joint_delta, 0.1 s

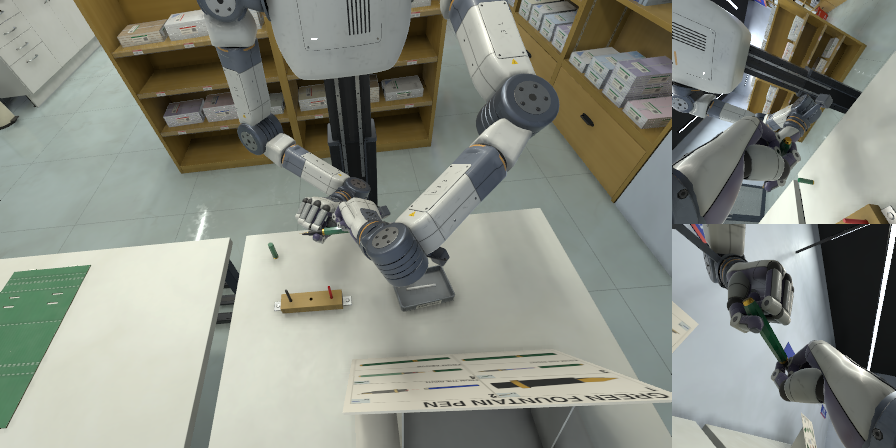R joints -3 7 -53 85 -112 -91 103, 438 -111 195, 82 -53 -22, 19 -12 97, 0, tips 35 64 104, 21 42 63, 6 40 64, -10 38 59, -22 37 55. L joints 62 12 -80 61 -58 100 39, 432 -23 210, -29 -49 -82, 95 -6 -29, 0, tips 36 -56 109, 21 -42 63, 5 -40 64, -10 -37 59, -22 -37 55. Torso joints 906. Base. Camera 863 4 755, -64 -7 -76, 2 99 -11

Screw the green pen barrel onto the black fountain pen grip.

R500500500501500500500500t495516478i499500501m500500500r500500500l501500500 L500501500501500500500500t496482483i500502501m500500500r500500501l500500500 B500500500
